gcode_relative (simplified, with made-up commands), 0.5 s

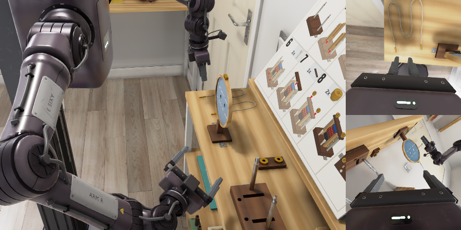R 392 -242 145, 50 86 -2, -74 44 51, 110. L 431 255 126, 17 3 -99, 13 -99 0, 24. Base. Camera 313 -899 809, 0 80 -60, 100 0 1

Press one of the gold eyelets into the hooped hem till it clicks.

T1 G91 G1 X48.3 Y84.4 Z-11.7 A21.6 B32.0 C-10.6 S110.0
T2 G91 G1 X0.1 Y0.3 Z-0.2
